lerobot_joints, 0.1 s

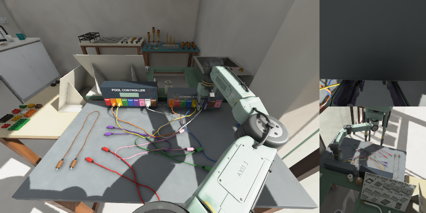R joints 54 96 -82 65 92 -99 10, 818 -238 52, 0 0 -100, 2 -100 0, 27. Torso joints 594. Base. Camera 242 2 515, 77 2 -63, 2 -100 0
{"j1.pos": 54.3, "j2.pos": 96.2, "j3.pos": -82.3, "j4.pos": 64.6, "j5.pos": 92.3, "j6.pos": -99.5, "j7.pos": 9.5, "grip.pos": 23, "t1.pos": 594.2, "forward.pos": 0.0, "left.pos": 0.0, "turn_left.pos": 0.0}

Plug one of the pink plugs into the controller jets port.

{"j1.pos": 55.5, "j2.pos": 97.1, "j3.pos": -81.1, "j4.pos": 66.5, "j5.pos": 93.0, "j6.pos": -100.8, "j7.pos": 11.0, "grip.pos": 23, "t1.pos": 594.2, "forward.pos": -0.1, "left.pos": 0.0, "turn_left.pos": 0.0}
